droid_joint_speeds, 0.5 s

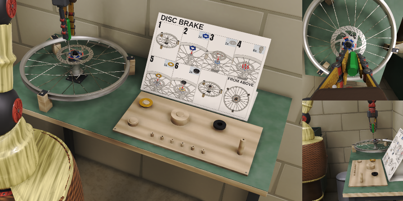R joints -1 21 27 79 0 53 97, 669 7 205, 0 0 -100, -99 11 0, 21. Torso joints 251. Base. Camera -619 -385 969, 78 4 -63, 9 -99 4

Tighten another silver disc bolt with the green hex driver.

[0.01, 0.02, -0.03, -0.05, 0.01, 0.06, -2.11, 0.91, 0.000, 0.000, 0.000, 0.000]
